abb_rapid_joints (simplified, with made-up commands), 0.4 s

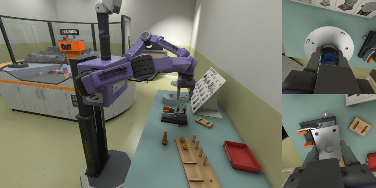R joints 112 6 71 68 -32 -101 -1, 546 21 160, 0 1 -100, 100 0 0, 60. L joints 149 34 24 96 -20 -82 49, 521 281 180, 0 0 -100, 0 -100 0, 43. Torso joints 724. Base. Camera 466 -782 507, -22 89 -40, 97 24 2
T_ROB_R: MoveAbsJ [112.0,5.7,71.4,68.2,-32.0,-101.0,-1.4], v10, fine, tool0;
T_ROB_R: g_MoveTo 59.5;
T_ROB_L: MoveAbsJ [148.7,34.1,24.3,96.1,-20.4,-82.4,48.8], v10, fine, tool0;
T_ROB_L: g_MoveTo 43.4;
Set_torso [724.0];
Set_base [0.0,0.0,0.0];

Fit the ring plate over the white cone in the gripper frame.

T_ROB_R: MoveAbsJ [111.3,5.9,70.6,69.1,-33.7,-99.2,-1.7], v30, fine, tool0;
T_ROB_R: g_MoveTo 49.5;
T_ROB_L: MoveAbsJ [148.9,34.1,24.3,96.1,-20.3,-82.6,48.9], v10, fine, tool0;
T_ROB_L: g_MoveTo 33.3;
